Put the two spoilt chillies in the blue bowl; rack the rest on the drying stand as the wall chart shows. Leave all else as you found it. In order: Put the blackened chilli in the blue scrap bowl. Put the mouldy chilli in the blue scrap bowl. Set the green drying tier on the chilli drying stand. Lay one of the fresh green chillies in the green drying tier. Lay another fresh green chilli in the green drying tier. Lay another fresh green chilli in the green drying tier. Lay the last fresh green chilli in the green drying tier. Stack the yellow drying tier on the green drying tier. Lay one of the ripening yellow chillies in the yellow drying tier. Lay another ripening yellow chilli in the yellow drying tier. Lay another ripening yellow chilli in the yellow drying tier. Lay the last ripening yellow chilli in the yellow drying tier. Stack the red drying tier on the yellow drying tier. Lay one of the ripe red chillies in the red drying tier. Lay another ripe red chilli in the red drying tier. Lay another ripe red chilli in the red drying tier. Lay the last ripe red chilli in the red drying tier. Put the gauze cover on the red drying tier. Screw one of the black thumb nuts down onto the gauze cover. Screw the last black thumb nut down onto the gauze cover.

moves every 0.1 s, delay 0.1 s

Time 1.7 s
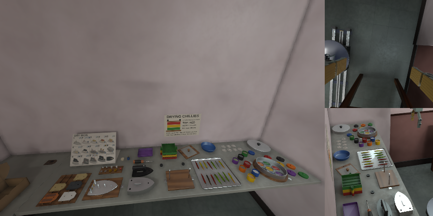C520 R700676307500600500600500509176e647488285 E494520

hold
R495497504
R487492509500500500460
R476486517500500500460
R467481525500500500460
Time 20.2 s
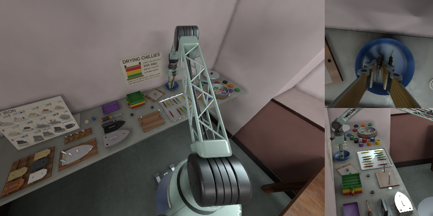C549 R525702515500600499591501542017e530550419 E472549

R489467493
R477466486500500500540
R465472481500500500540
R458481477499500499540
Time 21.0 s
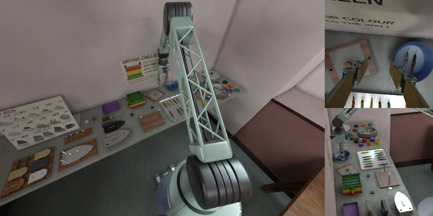C549 R498683500500600501591499542074e515527409 E472549

R454493475498500500540
R454494474498500500540
R455494474499499501540
R455494474499499501540
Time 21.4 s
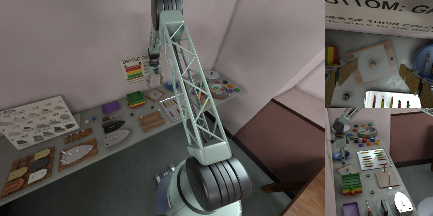C549 R478681489501600501591499542131e503521402 E472549

R454494474499500501530
R454494475
R455493474
R454493474
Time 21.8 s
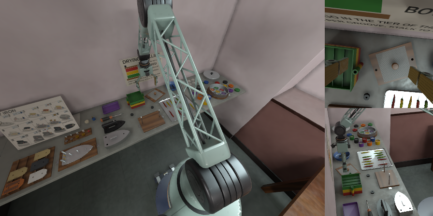C549 R458678478500600501591499542169e490515395 E472549

R454494474499499501500
R455494475
R456497476
R459501478
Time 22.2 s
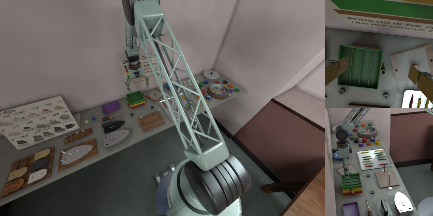C549 R437675466500600501590499543169e478512388 E472549

R471509484
R485514492
R496511498
R500504500499500501500
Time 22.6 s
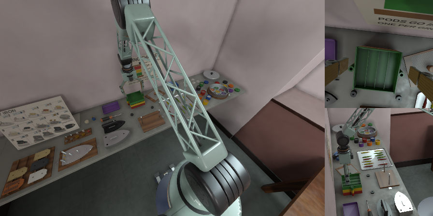C549 R427679460501600501590499543169e469514385 E472549

hold
R500500500
R500501500
R498506500
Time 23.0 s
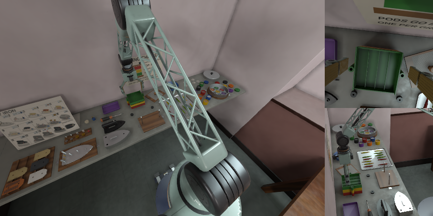C549 R426680460500600500590500543169e469515385 E472549

R497512501500499500500
R497518501
R499519500
R500516500
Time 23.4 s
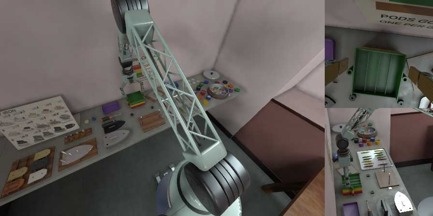C549 R425685461500600499590500544169e468518387 E472549

R501510499
R500505500
R500501500
hold
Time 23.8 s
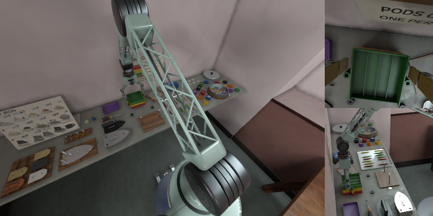C549 R426689460500600499590500544169e467522388 E472549

R500499500500500500474
hold
hold
hold
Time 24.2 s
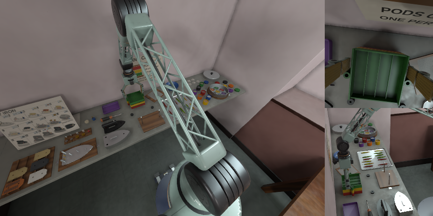C549 R425689460500600500590500544154e467521388 E472549

hold
hold
R500500500500500500492
hold
hold
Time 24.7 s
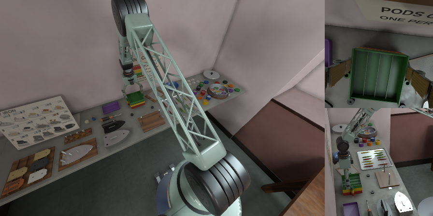C549 R425689460500600500590500544147e467521388 E472549

R501489499
R503478496
R511468485
R519468474
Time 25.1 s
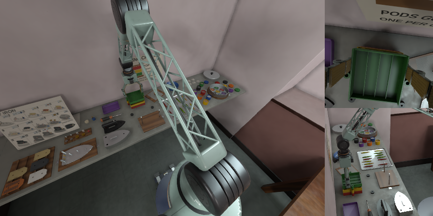C549 R426685460500600500590500544147e468518387 E472549

R527474463
R530482458
R531487456498499499500
R532487456
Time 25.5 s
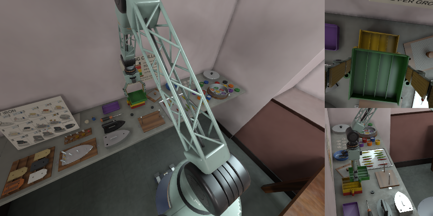C549 R437674445499600502590500544147e476499376 E472549

R532487456
R531488456
R531488456497499498500
R532488456
